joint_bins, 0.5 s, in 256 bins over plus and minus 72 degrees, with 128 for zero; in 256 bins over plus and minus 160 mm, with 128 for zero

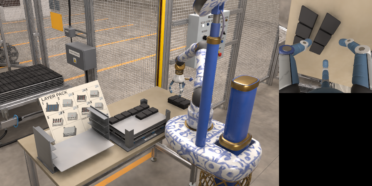R joints 54 50 27 82 -25 55 -111, 492 -333 892, -1 1 -100, 0 100 1, 79, tips 0 -47 146, 40 24 147, -41 24 147. Torso joints 555. Base. Camera -696 1166 1773, 66 -62 -43, -68 -74 1

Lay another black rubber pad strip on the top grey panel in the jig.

128 132 127 127 127 125 127 141 128 128 128 128 128 128 128 128 128 128 128 128 128
